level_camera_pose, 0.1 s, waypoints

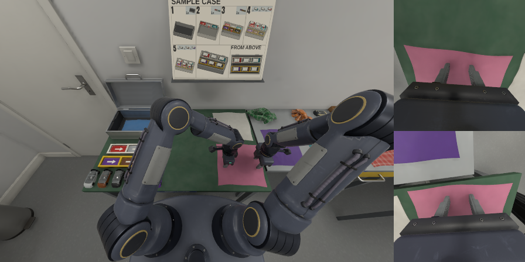R 337 687 311, 0 100 0, -4 0 -100, 46. L 155 686 318, 0 100 1, 3 -1 100, 46. Base. Head 0 52. Camera 706, 0 79 61, 100 0 0
R584672328500600500496500400046 L539672330500600501503499600046 B500500500 E500500

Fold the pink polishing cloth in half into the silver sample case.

R584672328500600501497501400046 L539673329500600501503499600046 B500499500 E501499
